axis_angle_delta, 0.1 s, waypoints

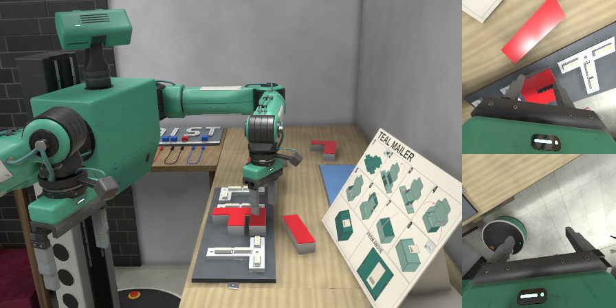R 405 -563 222, 0 0 -100, 0 -100 0, 110. L 552 -37 87, 0 0 -100, -35 -94 0, 63. Base. Camera 862 -1034 606, -35 87 -34, 93 35 -4

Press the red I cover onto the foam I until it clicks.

right position: 0.0 0.0 0.0; rotation: -0.53 -0.85 0.03 0.1
left position: 5.4 0.1 -0.4; rotation: 0.00 -0.02 -1.00 24.9
base: 0.0 0.0 0.0
